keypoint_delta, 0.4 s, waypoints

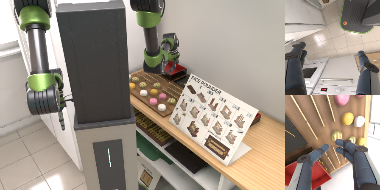R 139 861 1553, -34 94 -8, -86 -34 -37, 15, tips 0 -17 146, 12 16 146, -12 16 146. L -436 864 1101, -5 97 24, 20 25 -95, 126, tips 0 75 145, 12 -74 147, -12 -74 147. Base. Camera 987, -1 56 83, 100 2 0

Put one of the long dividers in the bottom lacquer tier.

R563561438553506508551518486t500500500i500500500m500500500 L500500500 B500500500
